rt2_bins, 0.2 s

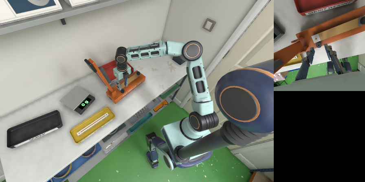R 454 330 142, 1 1 -100, 37 -93 0, 44. Base. Camera -80 452 873, 52 -23 -82, -32 -95 6

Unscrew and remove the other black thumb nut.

0 134 120 133 127 129 66 174 128 128 128
